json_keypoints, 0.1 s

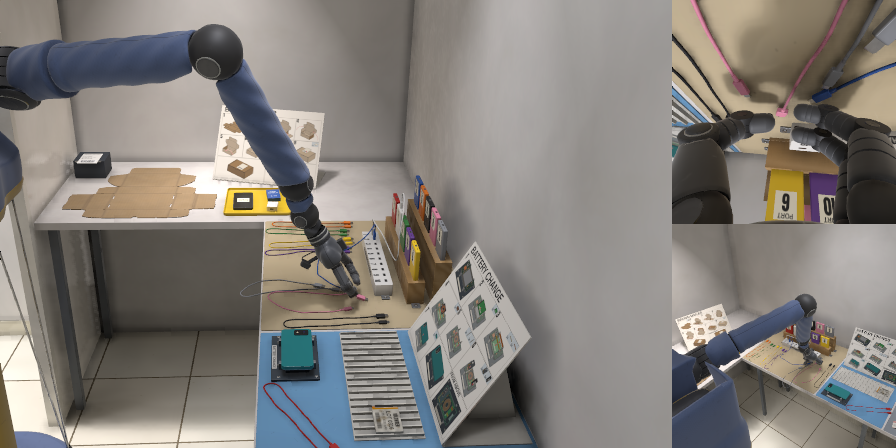R 53 -1102 32, -1 -53 -85, 100 5 -4, 20, tips 0 -22 159, 15 20 160, -15 21 160. Base. Camera -1654 -1014 1012, 91 -2 -42, -1 -100 3
{"arm": {"points": [54.3, -1038.1, 133.8, 33.1, -1103.1, 33.1, 73.4, -1100.9, 31.3], "thumb": [0.0, -22.3, 158.5], "index": [15.2, 20.5, 160.5], "middle": [-15.2, 20.6, 159.9]}, "base": [0.0, 0.0, 0.000]}

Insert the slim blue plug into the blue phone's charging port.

{"arm": {"points": [52.7, -1032.5, 122.1, 31.5, -1097.6, 21.5, 71.8, -1095.5, 19.7], "index": [15.2, 20.2, 160.3], "middle": [-15.2, 21.1, 159.5]}}
